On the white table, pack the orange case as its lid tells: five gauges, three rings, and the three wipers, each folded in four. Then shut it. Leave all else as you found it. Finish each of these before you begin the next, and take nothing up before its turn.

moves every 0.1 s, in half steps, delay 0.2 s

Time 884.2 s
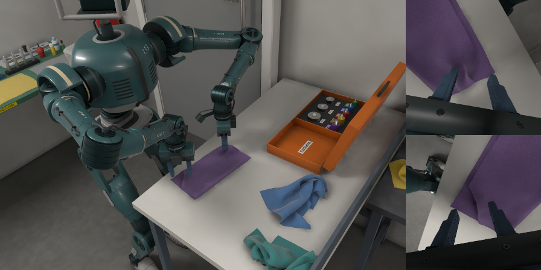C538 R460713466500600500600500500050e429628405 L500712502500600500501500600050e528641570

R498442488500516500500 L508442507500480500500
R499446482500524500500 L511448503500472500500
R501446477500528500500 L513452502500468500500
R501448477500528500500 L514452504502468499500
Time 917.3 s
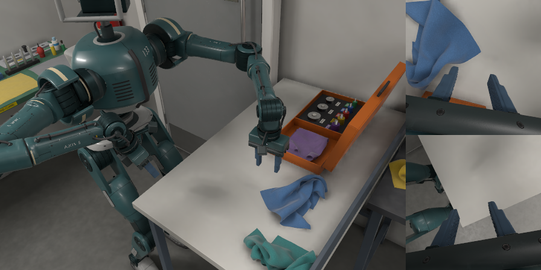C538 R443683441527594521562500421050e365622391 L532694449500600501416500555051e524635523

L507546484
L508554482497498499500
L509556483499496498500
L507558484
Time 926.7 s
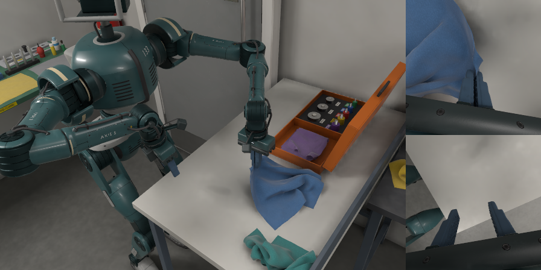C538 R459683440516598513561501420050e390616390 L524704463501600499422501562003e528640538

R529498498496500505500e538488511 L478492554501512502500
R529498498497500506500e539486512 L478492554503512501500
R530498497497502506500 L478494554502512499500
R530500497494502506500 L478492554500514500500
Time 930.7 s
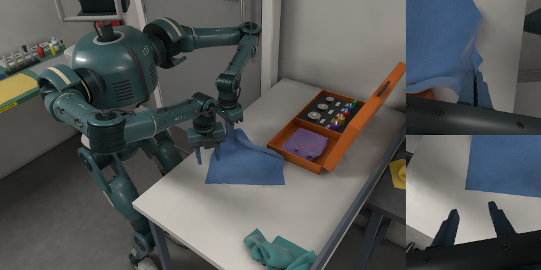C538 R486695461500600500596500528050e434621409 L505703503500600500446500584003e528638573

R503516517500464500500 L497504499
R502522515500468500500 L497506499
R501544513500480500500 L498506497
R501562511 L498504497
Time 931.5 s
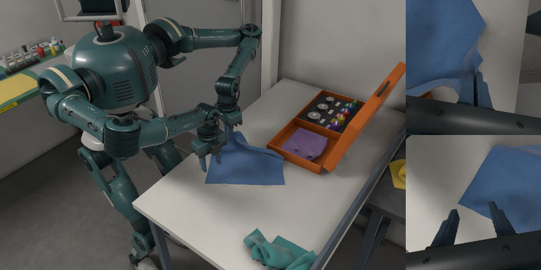C538 R487709467500600500580500560050e439629414 L504705502500600500446499584003e528639572

R500500500
hold
hold
R500506500500498500500
R499514498
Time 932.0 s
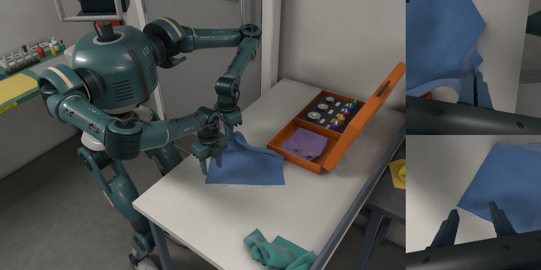C538 R487711467500600500580500560050e439631415 L504705502500600500446500584003e528639572

R499522498500496500500
R501526497
R501528497500496500500
R499528498
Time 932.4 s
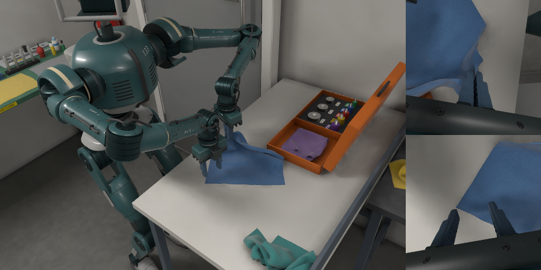C538 R487714467500600500579500561050e439633415 L504705502500600500446500584003e528639572

R500520500
R500514500e501502502
Re505494504
R500502500
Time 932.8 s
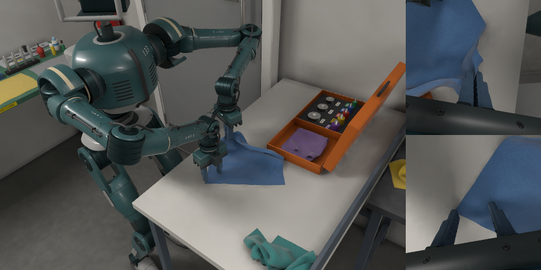C538 R487720466500600500578500562050e440636415 L504705502500600500446500584003e528639572

hold
hold
hold
R500502500
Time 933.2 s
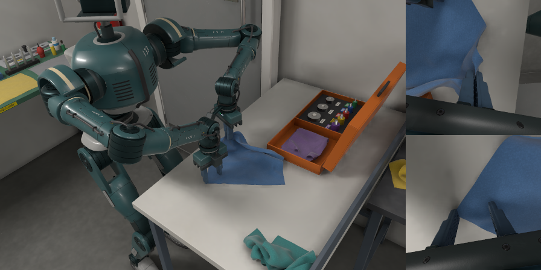C538 R487721466500600500578500562050e440635416 L504705502500600500446500584003e529639572

R500504500
R500506500
R500508500
R500508500
R500508500
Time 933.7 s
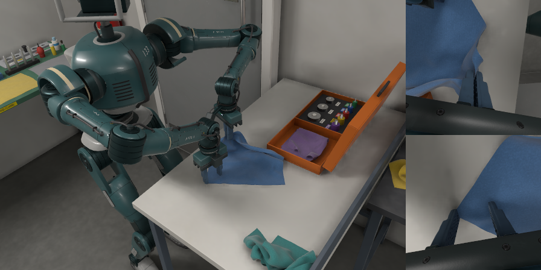C538 R487721466500600500578500562050e440636416 L504705502500600500446500584003e529639572

hold
hold
R500508500502500499490
R500508500502500499490
R500508500500500500490
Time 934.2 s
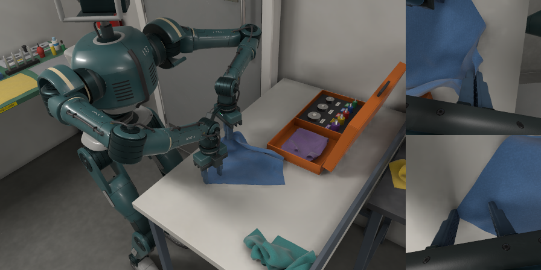C538 R487721467500600500578500562049e440636416 L504705502500600500446500584003e529639572

R500508500500500500490
R500506500502500499490
R499506498502500499490
R499506498500500500490
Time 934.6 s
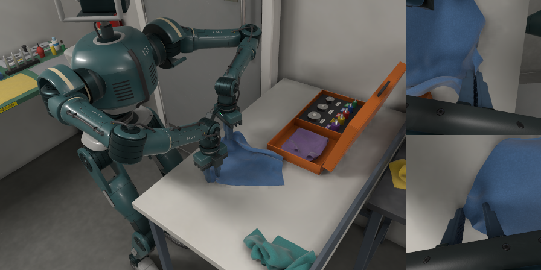C538 R487721467500600500578500563026e440636416 L504705502500600500446500584003e529639572

R498508501500500500490
R500508500500500500492
R498506501500500500494
hold
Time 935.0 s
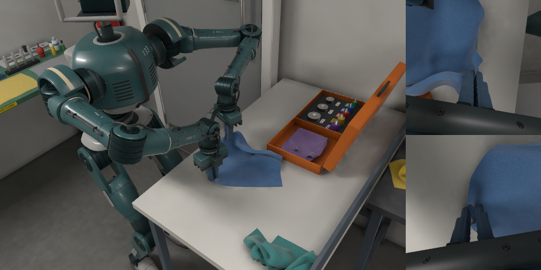C538 R487721466500600500578500563007e440636416 L504705502500600500446500584003e529639572

R497508499
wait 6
R497506499
hold
hold
R497508499
hold
hold
hold
hold
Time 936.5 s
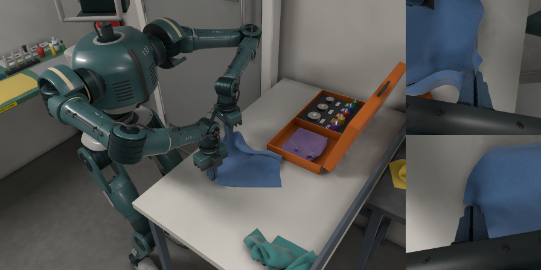C538 R487721466501600500578500563002e440636416 L504705502500600500446500584003e528639572

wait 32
R498492497503508501500 L503490494498498504500
R496474493504516502500 L507478487495498507500
R497454490504524502500 L511468482493498511500
R496444489506528503500 L512462481491496512500
R498440488506530503500 L514460480490496515500
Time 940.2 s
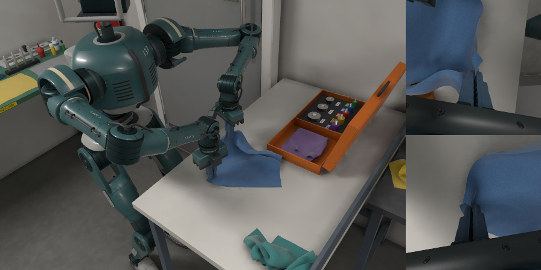C538 R486716465499600502584499554002e438634413 L505701499495600497445500584003e528638573

R498440488507530505500e483466482 L515460478490496515500e498494508
R499440487507530505500 L518462479489496513500e498484505
R504442482506528503500 L518464479491494512500
R506450483510526501500 L520466479492494509500
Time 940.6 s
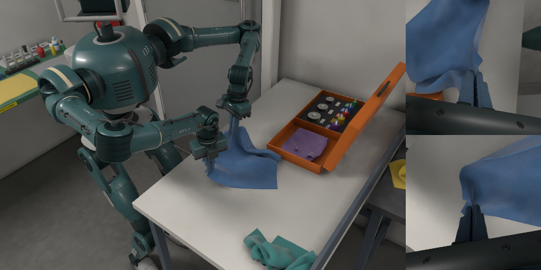C538 R486704463498600507593499536000e435629410 L508693495486598490443500582003e528636575

R506472490 L514480488494496506500
hold
R501500502500500500500 L500500500
hold
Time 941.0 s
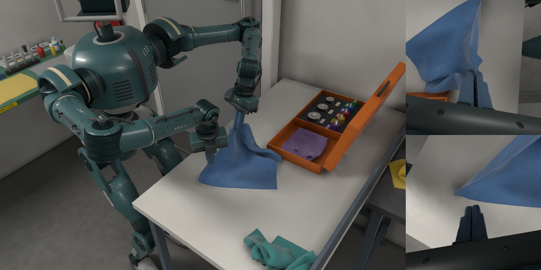C538 R487696460498599512598499521000e431625407 L511687492480597484440501580003e528634576

hold
R500500500
R498504501500498500540 L498504501
R496512505497494499540 L497510502502500499500
R492522509495490498540 L496518505
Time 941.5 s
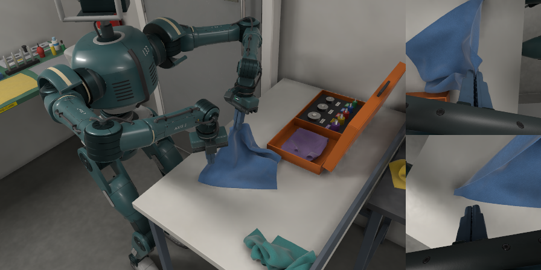C538 R487696460499599512598499521002e431625407 L511687492480597484440501580003e528634576

R490530515492486498539 L494524506502500496500
R488536516492482498500 L492528507502498496500
R488536516493482499500 L491530508502498496500
R488534516492484498500 L492530507502500496500
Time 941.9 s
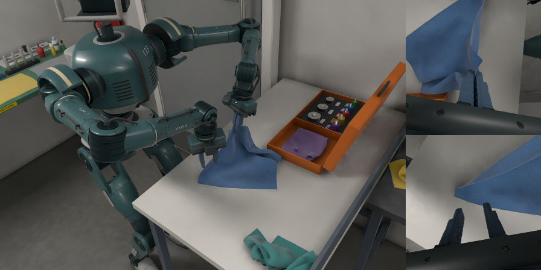C538 R485701462499600508595499530038e433626408 L510691493482597486440501580003e528635576

R489536513492482498500 L492528507503500498500
R491538512493484499500 L492528507505500497500
R492538509495490498500 L492528507504500495500
R495538507497494499500e510510510 L491530508502498496500
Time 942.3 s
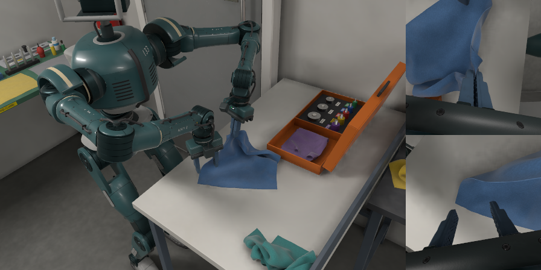C538 R483709466499600502590500543054e436629411 L508698494484598488439500579003e528637575

R498540504e507516508 L491528508502498496500e500506496
R500534500 L495524507
R500526500 L495518503501500497500
R500518500 L498514504502500499500
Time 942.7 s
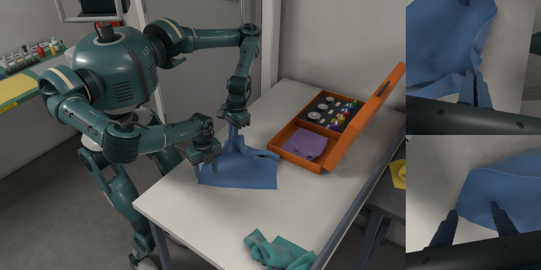C538 R482717467499600500589501546054e438633413 L506704496487599490439500579003e528639575

hold
L500500500
hold
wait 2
R500502500
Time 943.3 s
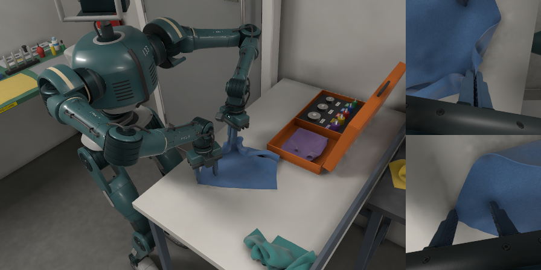C538 R482721467499600500589500546054e438635414 L506706496488599491439500579003e528640574

R500504500
R500504500
R500504500
R500506500
R498506501
